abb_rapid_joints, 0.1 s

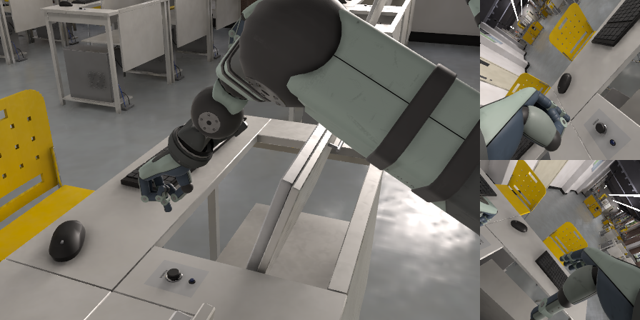R joints 151 39 57 101 70 -15 -31, 515 -225 1089, 0 0 -100, 100 0 0, 81, tips 13 -10 103, 18 89 104, 3 90 105, -11 90 102. L joints 121 2 56 84 55 3 -6, 585 5 894, 0 0 -100, -100 0 0, 0, tips 18 -37 67, 14 -40 105, 5 -37 63, -9 -34 56. Torso joints 637. Camera 238 559 1293, 33 -83 -44, -93 -37 0
T_ROB_R: MoveAbsJ [151.5,38.9,56.7,100.6,69.5,-15.3,-31.1], vmax, fine, tool0;
T_ROB_R: g_MoveTo 80.6;
T_ROB_R: Set_thumb [12.5,-10.3,103.3];
T_ROB_R: Set_index [17.8,89.0,104.3];
T_ROB_R: Set_middle [3.3,89.6,105.3];
T_ROB_R: Set_ring [-10.6,89.9,102.2];
T_ROB_L: MoveAbsJ [121.1,1.6,55.7,84.0,55.1,2.6,-6.3], vmax, fine, tool0;
T_ROB_L: g_MoveTo 0.0;
T_ROB_L: Set_thumb [17.8,-37.2,67.5];
T_ROB_L: Set_index [14.5,-40.0,104.5];
T_ROB_L: Set_middle [5.2,-36.8,62.9];
T_ROB_L: Set_ring [-8.6,-33.9,55.6];
Set_torso [636.6];

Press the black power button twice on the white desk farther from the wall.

Stop;
